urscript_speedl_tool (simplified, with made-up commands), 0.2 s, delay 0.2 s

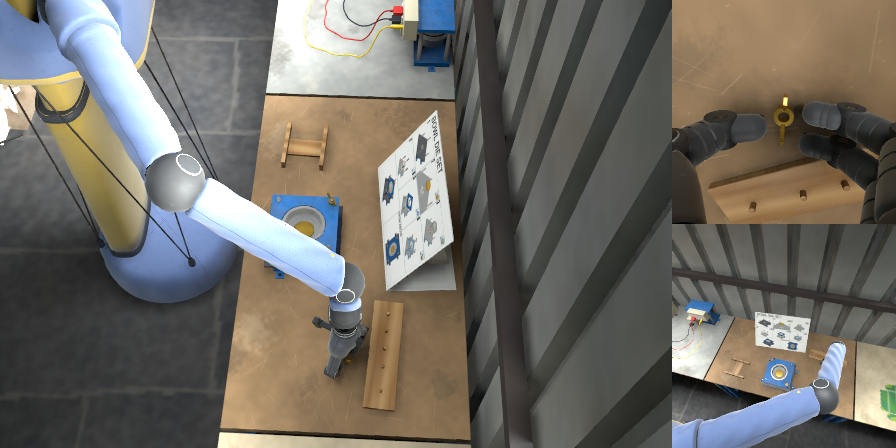R 12 1789 729, 0 100 -1, 50 1 87, 28, tips 0 -26 158, 15 25 160, -15 24 160. Base. Camera 1811, -1 84 54, 100 1 0

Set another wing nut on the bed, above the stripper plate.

speedl(in_tool([0.003, -0.001, 0.027, 0.00, 0.00, 0.00]), a=5)
rq_move(227)
set_thumb([0.000, 0.005, 0.000])
set_index([0.000, -0.011, 0.000])
set_middle([0.000, -0.008, 0.000])
set_base([0.000, 0.000, 0.00])
